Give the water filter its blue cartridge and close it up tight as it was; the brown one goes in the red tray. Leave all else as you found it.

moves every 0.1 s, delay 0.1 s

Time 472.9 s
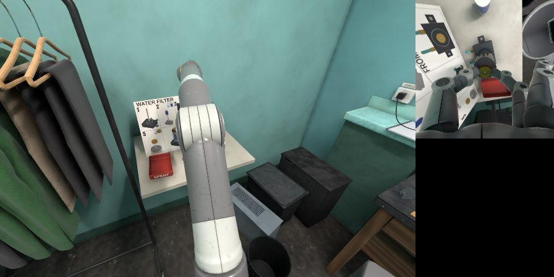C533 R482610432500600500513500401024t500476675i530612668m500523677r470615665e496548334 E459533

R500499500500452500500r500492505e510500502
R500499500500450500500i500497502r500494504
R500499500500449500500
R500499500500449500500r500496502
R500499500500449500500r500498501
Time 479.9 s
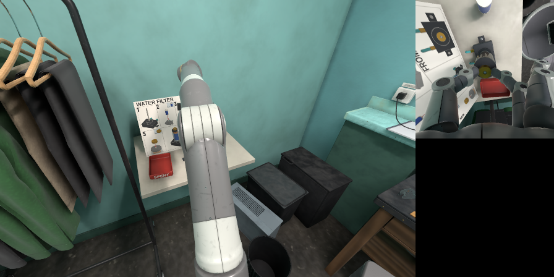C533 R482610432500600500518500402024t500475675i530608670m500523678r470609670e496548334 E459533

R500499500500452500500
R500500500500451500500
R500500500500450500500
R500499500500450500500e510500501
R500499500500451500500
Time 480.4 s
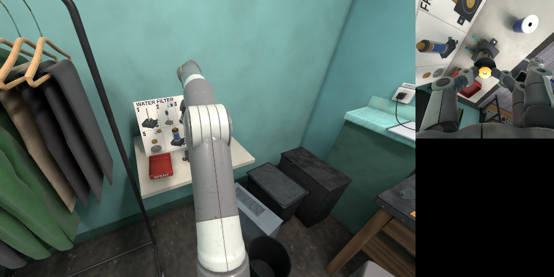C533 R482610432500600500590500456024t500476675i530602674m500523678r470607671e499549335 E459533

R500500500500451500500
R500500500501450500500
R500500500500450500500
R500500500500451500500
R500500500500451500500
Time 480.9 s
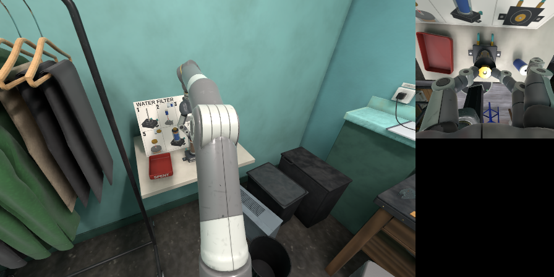C533 R482610432500600500588500548024t500475675i530602674m500523678r470607671e503548336 E459533

R500500500500450500500
R500500500500451500500e509503504
R500500500500451500500
R500500500500451500500
R500500500500451500500
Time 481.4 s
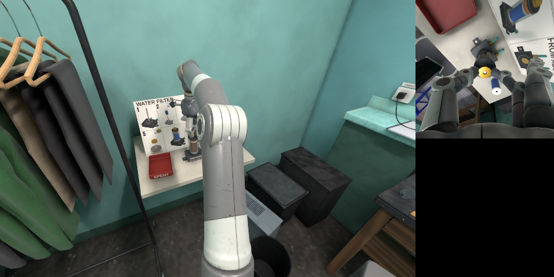C533 R482609432500600500511500599024t500475676i530602674m500523678r470607671e508549337 E459534

R500500500500450500500
R500500500500450499500
R500500500500451499500
R500500500500451500500e508502505
R500500501500451500500
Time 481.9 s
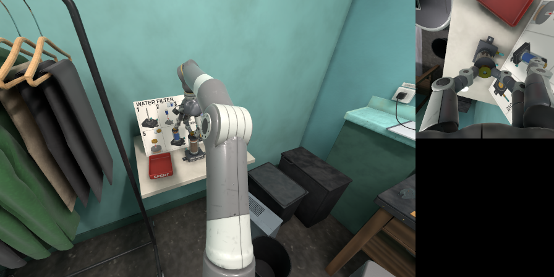C533 R482609432500600500425500566024t500475676i530602674m500523678r470607671e510549337 E459534

R500500500500450500500
R499500500500450499500
R500500500500451499500
R500500500500451500500
R500500500500452500500
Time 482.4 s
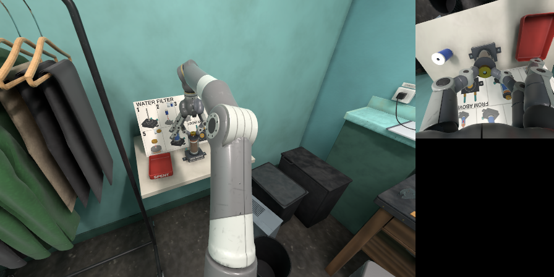C533 R482609432500600500403500476024t500475675i530602674m500523678r470607671e514551339 E459533

R500500500500468500500
R500500500500488500500e504502502
hold
hold
hold
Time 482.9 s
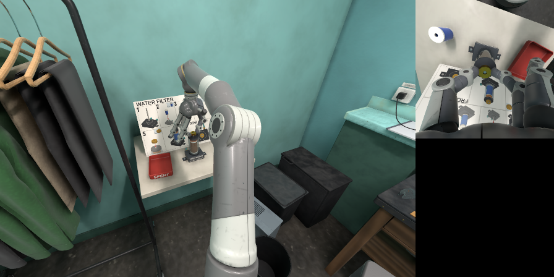C533 R482609432499600500419500441024t500475675i530602674m500523678r470607671e516551339 E459533

R500496500
R500492500
R500488500
R499488500
R499493499
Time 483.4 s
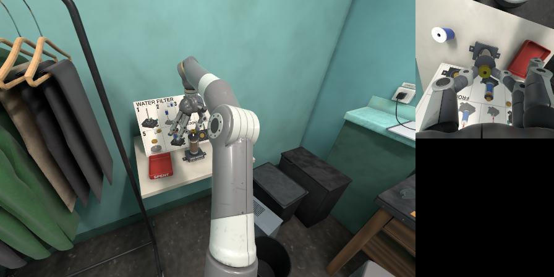C533 R482605432499600500419500442024t500475675i530602674m500523678r470607671e515551340 E459533

hold
R501499500
hold
hold
R501497500500502500500
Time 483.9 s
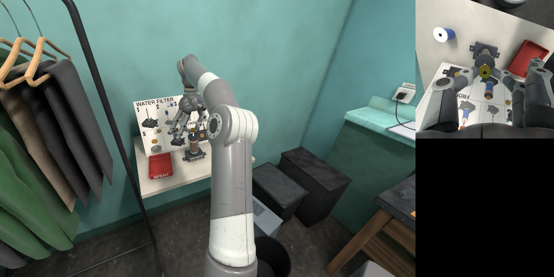C533 R482604432499600500419500442024t500475675i530602674m500523678r470607671e514551340 E459533

R502494501500505500500
R504493501500506500500
R506494502500506500500
R510493503500508500500
R515492505500512500500
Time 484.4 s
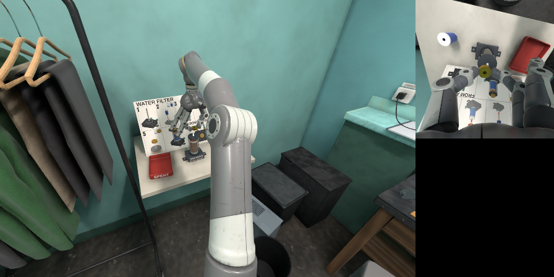C533 R484601433499600500413500450024t500475675i530602674m500523678r470607671e514552340 E459533

R520494506500515500500
R524496507500516499500
R525499507499517499500
R524501508500517500500
R524503508500517500500
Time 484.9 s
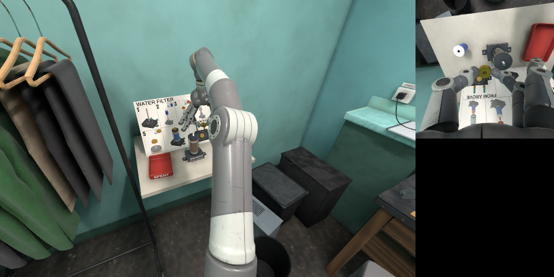C533 R496599436500600500402500478024t500475675i530602674m500523678r470607671e515554342 E459533

R524504507500517500500
R524506507500518500500
R523508507500517500500
R523509507501517500500
R522510507501517500500
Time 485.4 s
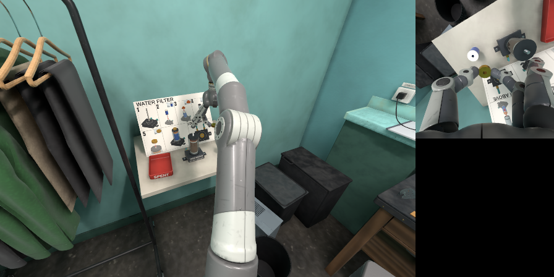C533 R509603440500600500401500512024t500475675i530602674m500523678r470607671e519557345 E459533

R521512506500517500500
R520514506500517500500
R519516506500517500500e511506504
R518516505500517500500e511506504
R516518505500517500500
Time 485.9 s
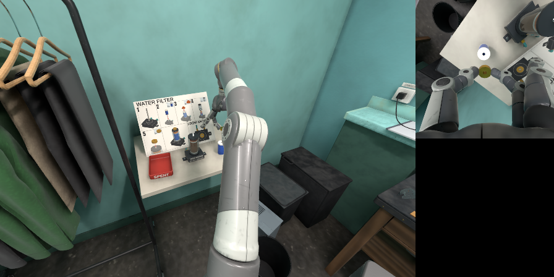C533 R521610444499600500410500544024t500475675i530602674m500523678r470607671e524559347 E459533

R514520505500517500500
R513521504500517499500
R512522504501517500500
R510522503501517500500
R509522502500517500500
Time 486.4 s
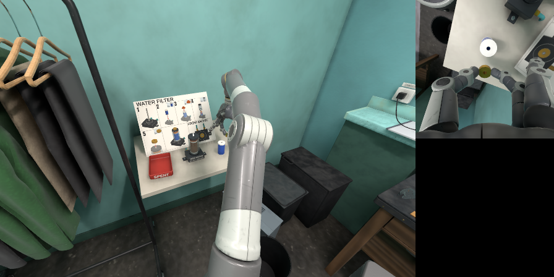C533 R528622446500600500430500571024t500475675i530602674m500523678r470607671e528562348 E459533

R507524502500517500500
R506525502500517500500
R504524501501517500500
R503523501501516500500
R502518500500513500500
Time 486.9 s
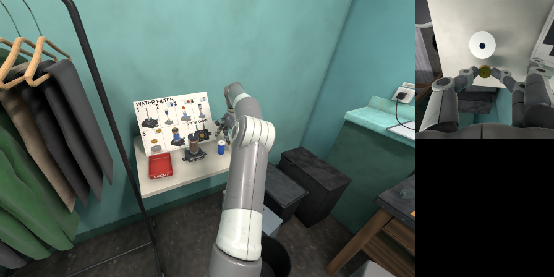C533 R532636447500600500457500590024t500475675i530602674m500523678r470607671e530563349 E459533

R500515500500509500500
R500513500501505500500
R500510500500503500500t500505499i500505497m500492497r500501500
R500506500t500502499i500502499m500497499
Rt500499500i500501500m500501500
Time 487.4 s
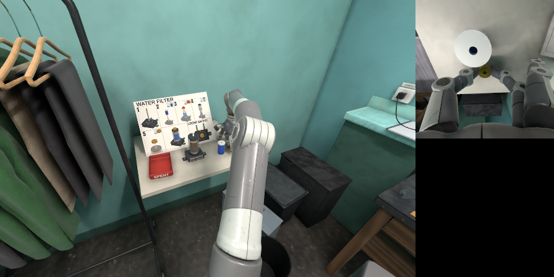C533 R532644448500600500470500595024t500475676i530603673m500523678r470607671e531564349 E459533

R500500499t500498500i500499501m500502500r500500501
Rt500497500m500503500r500498502
Rt500495500m500504500r500499501
Rt500493500i500509494m500506500r500508494
Ri500512492m500505500r500513490
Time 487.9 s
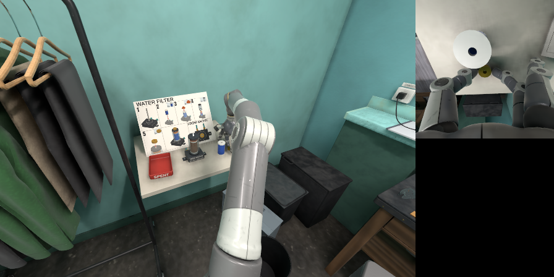C533 R532644447500600500470500595033t500471676i530601675m500527678r470607671e531564349 E459533

Ri500518487r500511492
R500498500t500495500i500512491m500504500r500508494
R500491500501501501500t500488500m500512500
R500483500501503502500t500485500i500505496m500515500r500506495
R500476499502507504500t500488500i500505496r500505495e506495495
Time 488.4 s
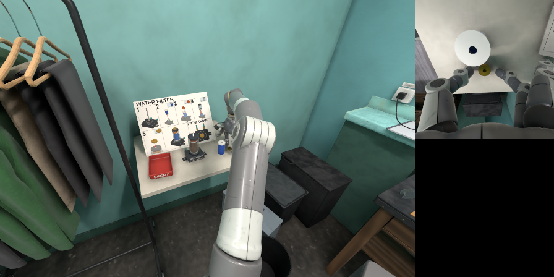C533 R532641447499600500471499596053t500461676i530615666m500537678r470618663e531564349 E459533

R498473499502511507500i500505496m500506500r500505495
R498470498503513508500i500505496r500504496
R495469497503514509500i500505496r500503497
R493469496503514509500i500505496r500503497
R491470496504514509500i500505496
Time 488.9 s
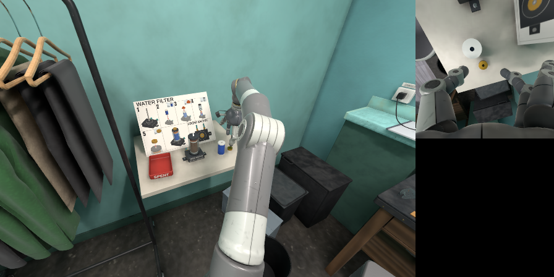C533 R530625447486599507494492599070t500452676i530621661m500546678r470619662e533559344 E459533

R487471495504514509500r500503497
R485472493503514510500r500507494
R482475493503514510500i500502498r500507494
R480477492503515509500r500508493
R477479491503515509500r500503497
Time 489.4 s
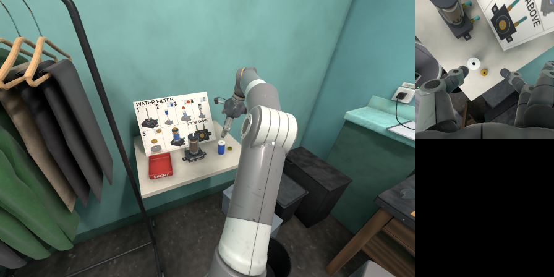C533 R521610444473594520523487596070t500452676i530623659m500546678r470623659e533550333 E459533

R476481490504514509500
R474485490504514509500
R472487490503514509500
R472490489503514509500
R471494489504514510500
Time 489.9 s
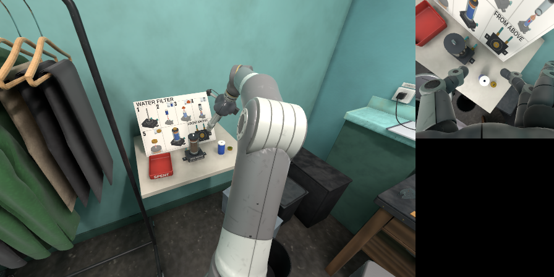C533 R507601439465587534552487585070t500452676i530623659m500546678r470625657e528539318 E459533

R470497488504514510500
R470501489504514509500
R470505489503514509500
R471509489503513509500
R477513492503512507500
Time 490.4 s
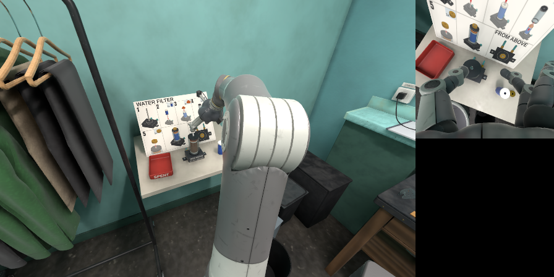C533 R490601433462578550575494566070t500452676i530623659m500546678r470625657e519532302 E459533

R483515494503510506500
R489512496502507505500
R494510497501505504500
R497513498501505503500
R498516499501505502500
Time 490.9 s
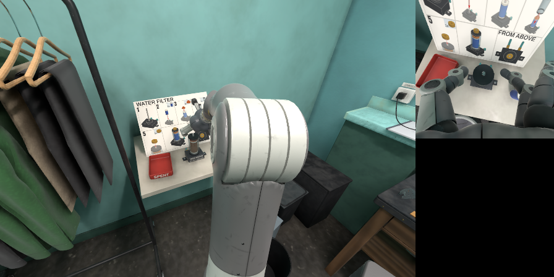C533 R483608431463572559585499553070t500452676i530623659m500546678r470625657e514530295 E459533

R499518499
R500519500
R500518500
R500514500
R500508500
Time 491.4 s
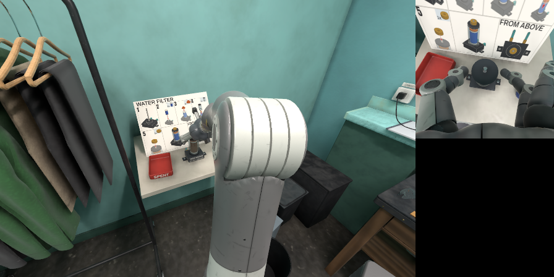C533 R483618430465571561586500551070t500452676i530623659m500546678r470625657e515530297 E459533

hold
hold
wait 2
Rt500505500i500502498m500495500
Rt500508500m500493500
Rt500504500i500501499m500495500r500498502
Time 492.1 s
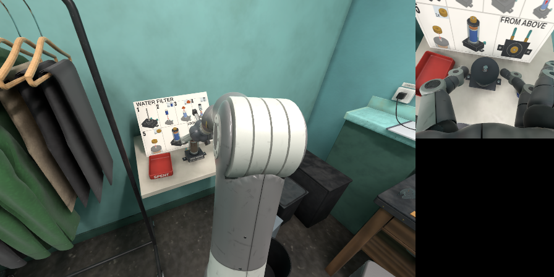C533 R483619431465571561586500550067t500454676i530623659m500544678r470625657e515531298 E459533

Rt500503500i500502498m500497500r500500501
Rt500505500m500495500
Rm500495500
Rt500505500m500495500
Rt500502499m500497499
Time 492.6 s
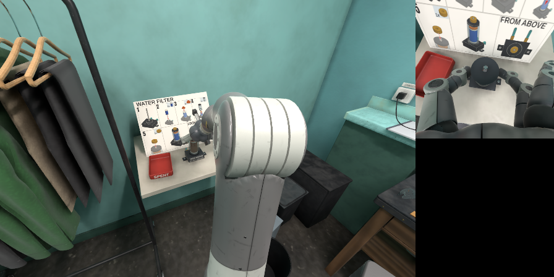C533 R483619431465571561586500550053t500461676i530621660m500537678r470623658e515531298 E459533

Rt500505499i500501499m500491498r500499501
Rt500509498i500496503m500486497r500494505
R500498500i500493506m500485497r500491507
R500491500t500511498i500492506m500485497r500491507
R500482499i500494504r500492506
R500471499500500501500r500492505
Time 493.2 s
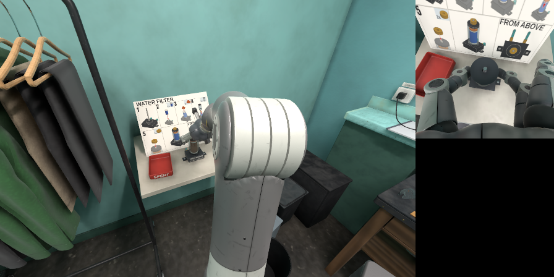C533 R483617431465571561586500550050t500461676i530612667m500535678r470614666e515531297 E459533

R500462500i500494504r500492505
R500459500i500493504r500493505
R500458500r500492504
R500460500r500495503
R500465500i500496502r500499500
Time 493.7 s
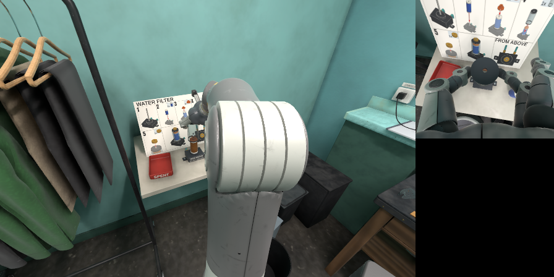C533 R483596430464571561586501550050t500462676i530603673m500535678r470602674e512529292 E459533

R500476500i500496502r500498501
R500486500
R500494501i500496502
hold
R500500500
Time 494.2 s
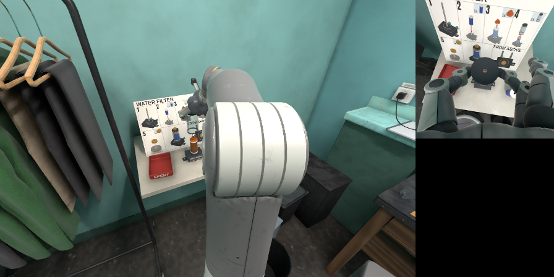C533 R483586431464571561586501550050t500462676i530598675m500535678r470600675e511529290 E459533

hold
Ri500498500r500498500
hold
Ri500498500r500498501
Rr500497501
R500499500
R502496501
R505493503500501500500
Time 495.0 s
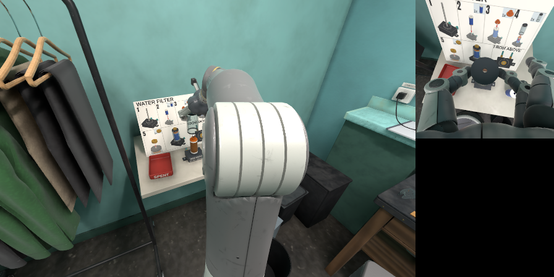C533 R483586430464571561586501551050t500462676i530594676m500535678r470595676e511529290 E459533

R511495508500502500500
R518500513500502500500
R526508519500503500500e513503516
R532515522500505500500
R535521524501505500500
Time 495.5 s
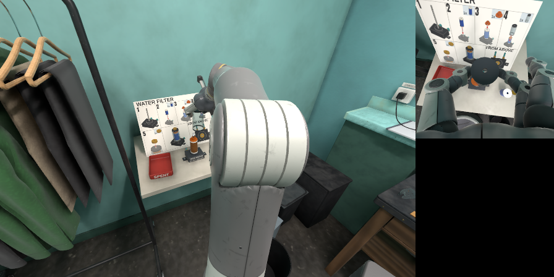C533 R491586436466571562588501547050t500462676i530594676m500535678r470594676e515530295 E459533

R533525523501505500500
R532528522500505500500
R531531521500505500500
R528534519501505500500
R525537517501505500500
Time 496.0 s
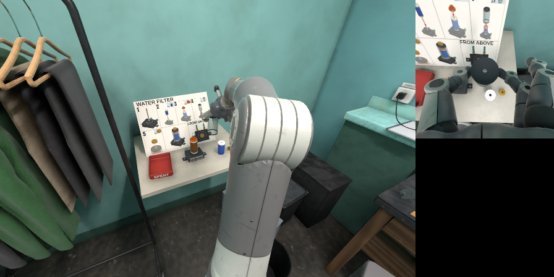C533 R509600449472571565592501539050t500462676i530594676m500535678r470594676e523534307 E459533

R521539514500505499500
R515539511500505499500
R508533506501504500500
R504525502501503500500e508505507
R501517500500502500500
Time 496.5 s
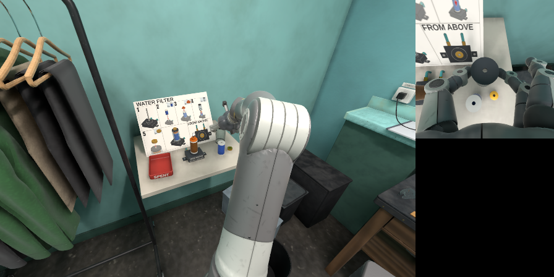C533 R519621456478571567595501531050t500462676i530594676m500535678r470594676e529539317 E459533

R499512499t500507499m500489498
R499506499t500502500m500497500
R500502499t500499500m500501500
Rt500498500m500502500
Rt500497500m500503500
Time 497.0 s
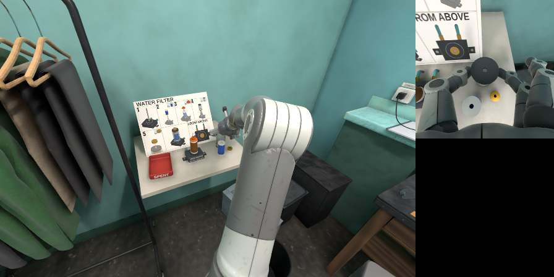C533 R520627456479571568596501529052t500461676i530594676m500536678r470594676e531540319 E459533

Rt500496500i500502499m500505500r500502499
Rt500491500i500514493m500509500r500515492
Rt500493500i500517491r500517491
Ri500520488r500521488
Ri500515490r500517488
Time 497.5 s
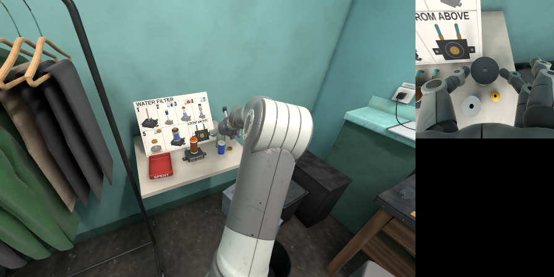C533 R520627456479571567596501529067t500454676i530605671m500544678r470606670e531540318 E459533

Ri500512491r500512491
Ri500508493
Ri500505496
Rr500503497
Rr500502498
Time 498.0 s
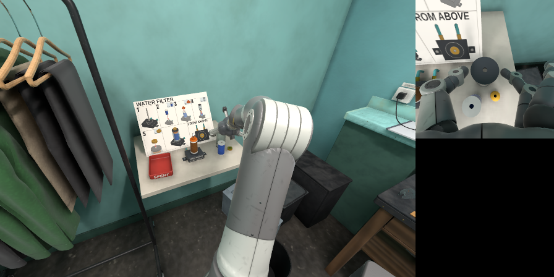C533 R520627456479571567596501529071t500452676i530624657m500546678r470623659e531540318 E459533

R500498500r500502498
R500491500r500504496
R500483500t500505500m500495500r500503497
R500479500t500512500m500488500
R500480500499500499500t500512500m500488500
R497482498497499498500t500512500m500488500
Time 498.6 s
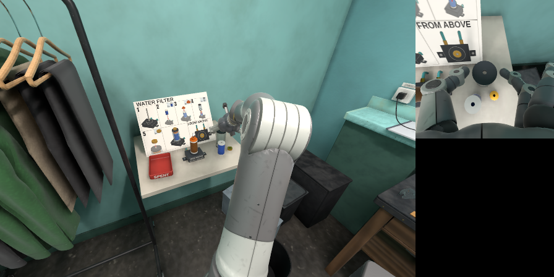C533 R520621456479571568596500530062t500456676i530624657m500542678r470622660e529539317 E459533

R493481496494498497500t500502499m500497499r500503497
R486477493491497496500t500505499i500498502m500492498r500502498
R479473489489497495500t500501500i500500499m500498500r500504497
R473471484486496494500t500505499i500499501m500494499r500503497
R469471481485495493500t500503501i500501499m500499501r500504496
